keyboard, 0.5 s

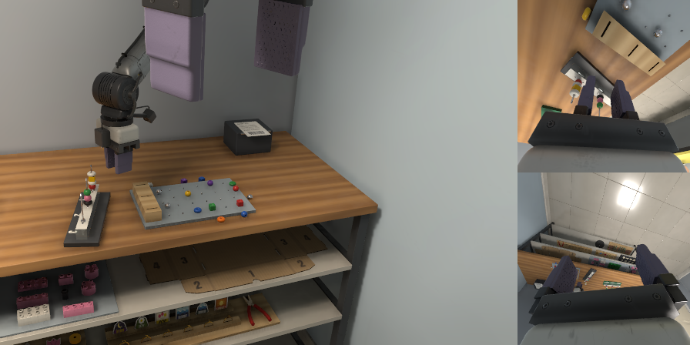R -12 82 342, 0 100 0, -62 0 -78, 94. L -282 498 1029, 0 100 0, 73 0 -69, 28. Base. Camera 610, 3 43 90, 100 -8 0

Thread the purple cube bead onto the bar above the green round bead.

L> d33 f13 w41 q20
